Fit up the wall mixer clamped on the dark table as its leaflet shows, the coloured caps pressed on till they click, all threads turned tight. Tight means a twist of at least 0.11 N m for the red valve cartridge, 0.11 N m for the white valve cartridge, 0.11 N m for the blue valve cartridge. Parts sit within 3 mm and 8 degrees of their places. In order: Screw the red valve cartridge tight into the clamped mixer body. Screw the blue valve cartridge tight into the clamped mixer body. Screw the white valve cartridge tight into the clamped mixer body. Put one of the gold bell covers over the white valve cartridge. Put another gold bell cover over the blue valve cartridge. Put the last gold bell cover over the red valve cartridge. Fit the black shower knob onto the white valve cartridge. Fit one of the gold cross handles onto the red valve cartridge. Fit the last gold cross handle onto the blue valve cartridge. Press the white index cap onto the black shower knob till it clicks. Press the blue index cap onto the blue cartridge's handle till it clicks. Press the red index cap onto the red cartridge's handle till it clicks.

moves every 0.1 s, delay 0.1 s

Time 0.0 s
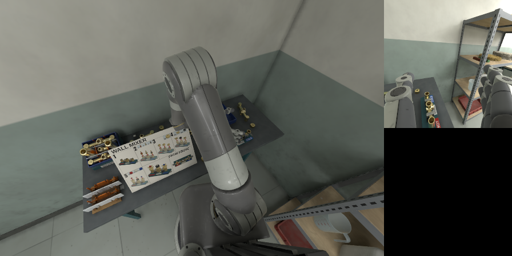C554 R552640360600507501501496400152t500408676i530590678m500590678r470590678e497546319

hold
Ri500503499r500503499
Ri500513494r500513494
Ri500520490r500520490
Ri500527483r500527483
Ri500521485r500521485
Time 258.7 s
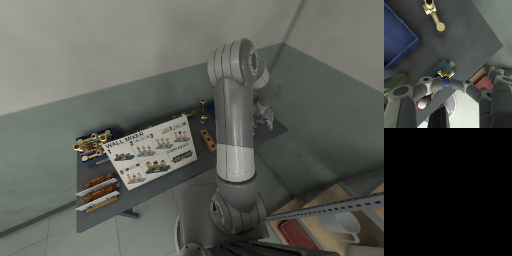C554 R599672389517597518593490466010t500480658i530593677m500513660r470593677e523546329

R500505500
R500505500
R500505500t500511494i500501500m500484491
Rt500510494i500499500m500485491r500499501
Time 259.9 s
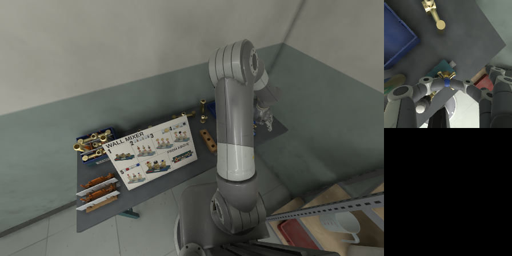C554 R599675389517597519593490465010t500480658i530594676m500514660r470594676e524547331

R501513500
R501513500
hold
hold
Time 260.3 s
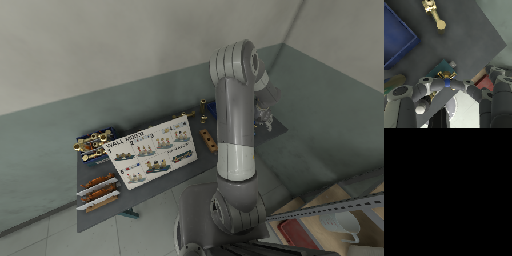C554 R600675389517597519593490465010t500480657i530594676m500514659r470595676e525547332

R501508500
R501505500
R501502500
R501499500
R501499500
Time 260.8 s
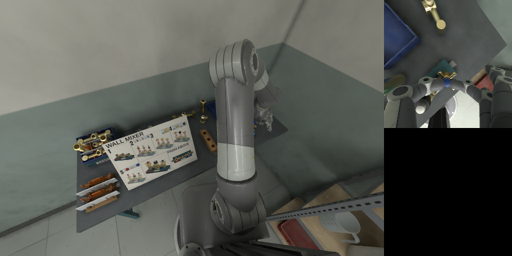C554 R599675389517597519593490465010t500480657i530594676m500514660r470595676e524547331

R501499500
hold
R501499500t500515492i500499501m500477485r500498501
Ri500499500r500499500
Rt500516490m500475483
Rt500513492m500480487
R501498500t500505497i500501500m500492496
R501497500t500499500m500501500
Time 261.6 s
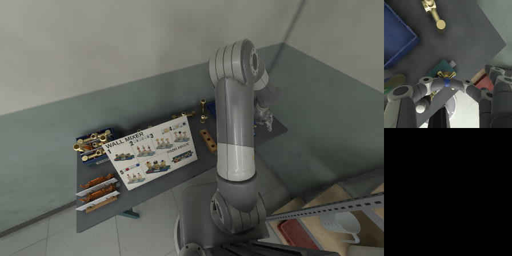C554 R599675388517597518593490466010t500480658i530593677m500513661r470593677e524547330

Rt500498500m500502500
Rt500497500m500504500
Rt500495500m500505500
Rt500492500i500515492m500510500r500515492
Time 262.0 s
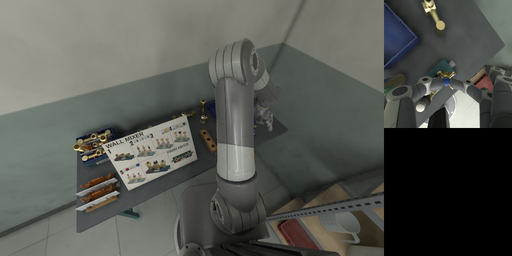C554 R599674389517597519593490465013t500478658i530594677m500515661r470594676e523547330

Rt500495500i500520489r500520489
Rt500498500i500519488r500517490
Ri500515489r500514491
R500499500i500512491r500511492
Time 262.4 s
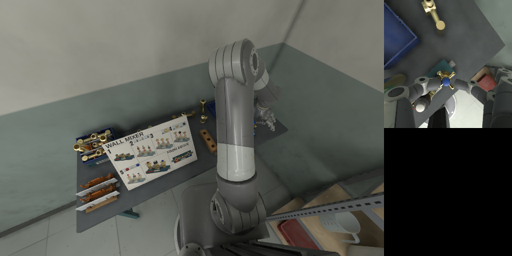C554 R599674389517597518593490466028t500473658i530612667m500524661r470611667e523547330

R500493500r500510493
R498487501i500504497
R488480503500498500500i500501499r500503497
R477476507501497500500
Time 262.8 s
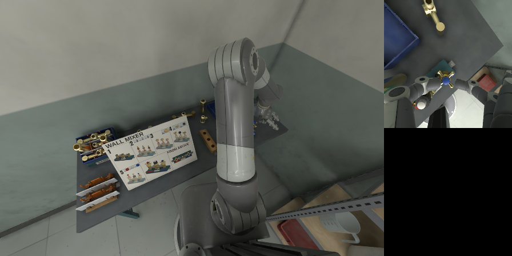C554 R599671389517597518593490466029t500473658i530624658m500525661r470624658e522546329

R463483511501496500500r500502498
R453494514501495500500i500502498r500503497e474497487
R449501515502494500500i500503497e475498488
R449502515503494501500r500505496
